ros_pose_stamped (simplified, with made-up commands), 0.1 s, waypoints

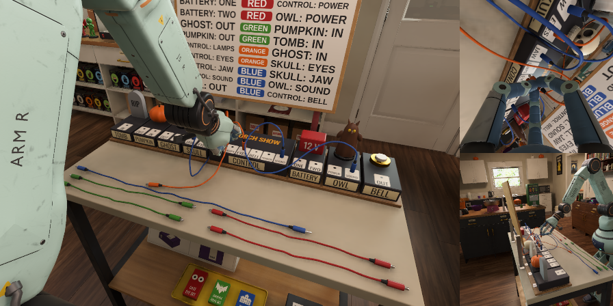R 542 14 107, 73 1 -68, 68 -1 73, 1, tips 0 -6 142, 10 1 143, -10 2 143. Base. Camera -41 -224 491, 77 30 -56, 36 -93 0
pose: {position: {x: 0.5423, y: 0.0139, z: 0.1075}, orientation: {x: 0.649, y: 0.648, z: 0.286, w: 0.275}}
gripper: {position: 0.0015}
thumb: {thumb_x: 0.0000, thumb_y: -0.0059, thumb_z: 0.1416}
index: {index_x: 0.0099, index_y: 0.0014, index_z: 0.1434}
middle: {middle_x: -0.0102, middle_y: 0.0016, middle_z: 0.1434}
base: {forward: 0.0000, left: 0.0000, turn_left: 0.000}

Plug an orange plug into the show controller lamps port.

pose: {position: {x: 0.5678, y: 0.0146, z: 0.0935}, orientation: {x: 0.648, y: 0.649, z: 0.288, w: 0.276}}
gripper: {position: 0.0000}
thumb: {thumb_x: 0.0000, thumb_y: 0.0012, thumb_z: 0.1375}
index: {index_x: -0.0081, index_y: -0.0045, index_z: 0.1315}
middle: {middle_x: 0.0079, middle_y: -0.0043, middle_z: 0.1314}
base: {forward: -0.0004, left: -0.0004, turn_left: 0.000}
